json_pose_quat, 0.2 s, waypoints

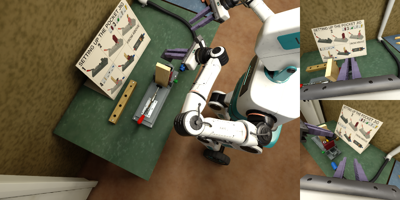R 458 -165 1054, 58 41 -70, 57 -82 0, 29. L 505 24 1052, 80 -8 -60, -11 -99 0, 11. Base. Camera 360 568 2015, 13 -29 -95, -91 -40 0
{"right": {"position": [0.458, -0.165, 1.054], "rotation": [0.116, -0.881, -0.275, -0.367], "gripper": 0.029}, "left": {"position": [0.505, 0.024, 1.052], "rotation": [0.023, 0.892, -0.048, 0.449], "gripper": 0.011}, "base": [0.000, 0.000, 0.000]}

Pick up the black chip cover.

{"right": {"rotation": [0.114, -0.880, -0.276, -0.368]}, "left": {"position": [0.498, 0.025, 0.961], "rotation": [0.023, 0.893, -0.044, 0.447], "gripper": 0.000}}
